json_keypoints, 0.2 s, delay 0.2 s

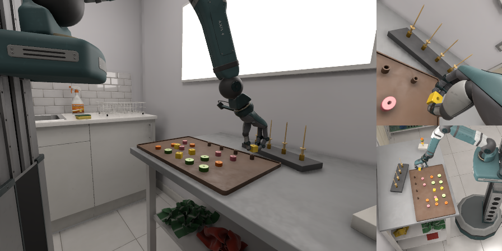R 639 -58 82, 0 -1 -100, 99 -11 0, 20, tips 15 28 124, 24 63 125, 7 64 126. Base. Camera 185 -549 257, 37 92 -16, 93 -37 2
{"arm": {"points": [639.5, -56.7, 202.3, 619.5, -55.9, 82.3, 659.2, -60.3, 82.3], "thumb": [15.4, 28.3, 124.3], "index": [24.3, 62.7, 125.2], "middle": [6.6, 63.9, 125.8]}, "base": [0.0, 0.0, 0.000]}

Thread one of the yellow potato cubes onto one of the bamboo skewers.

{"arm": {"points": [706.6, -75.3, 276.5, 694.2, -75.0, 156.5, 719.0, -78.1, 156.5], "thumb": [15.4, 34.6, 123.1], "index": [23.9, 60.1, 124.5], "middle": [6.4, 60.2, 124.6]}}
